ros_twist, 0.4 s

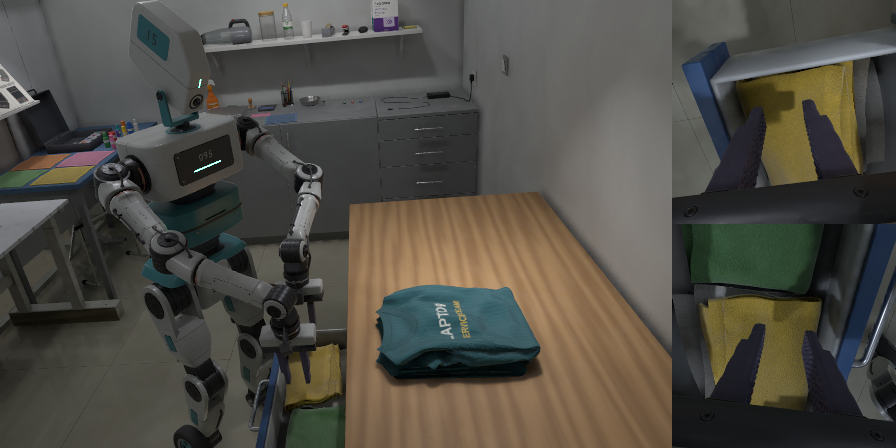R 600 -192 777, -6 12 -99, -83 -56 -2, 38. L 510 -61 778, 9 -10 -99, 82 57 2, 39. Base. Camera 1357 -878 1697, -58 68 -44, 79 61 -9

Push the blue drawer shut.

right_twist: {linear: {x: 0.027, y: 0.025, z: 0.134}, angular: {x: -0.02, y: -0.06, z: 0.00}}
right_gripper: {position: 0.042}
left_twist: {linear: {x: 0.022, y: 0.031, z: 0.134}, angular: {x: 0.06, y: -0.01, z: 0.00}}
left_gripper: {position: 0.043}
cmd_vel: {linear: {x: 0.000, y: 0.000}, angular: {z: 0.000}}
